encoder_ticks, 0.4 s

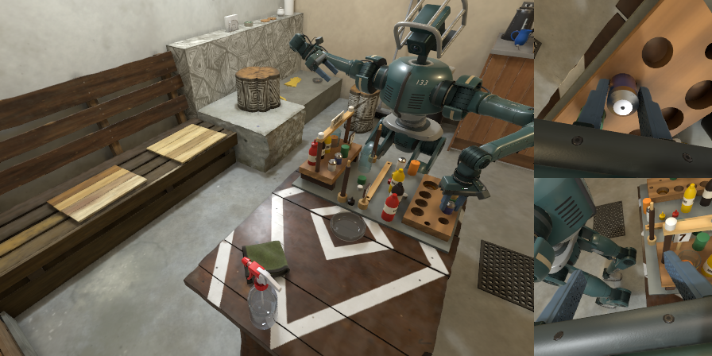R joints 131 76 -105 101 -20 96 -66, 325 -257 340, -25 79 -57, 95 30 0, 92. L joints 111 65 -119 94 -82 80 -114, 465 393 66, 0 0 -100, 65 -76 0, 34. Torso joints 242. Base. Camera 1406 485 784, -52 -58 -63, -73 68 -3
3537,2917,855,3199,1816,3139,1292,92,3308,2788,695,3112,1117,2956,750,34,242,0,0,2048

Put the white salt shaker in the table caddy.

3537,2917,855,3199,1816,3139,1292,92,3308,2788,695,3112,1117,2956,749,52,242,0,0,2048
